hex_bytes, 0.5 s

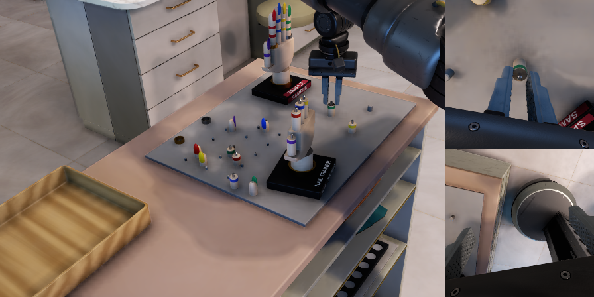R 550 448 1175, 0 100 0, 98 0 -21, 110. L 218 652 1158, 0 100 0, -96 0 26, 17. Camera 708, -5 56 83, 100 8 0

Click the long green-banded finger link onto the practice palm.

8008008008008008000007F9807816800800800FF6
